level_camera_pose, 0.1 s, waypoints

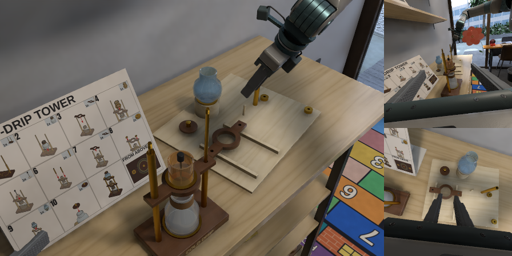R 154 580 805, -35 90 27, 62 0 78, 32. L -156 499 278, 46 10 88, 89 0 -46, 128. Camera 1611, 0 67 75, 100 -1 0
R539645451465590527562500578032 L461625320546510588589500454128

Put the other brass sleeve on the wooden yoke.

R546650481472590534577500564032 L461625320546512588589500454128
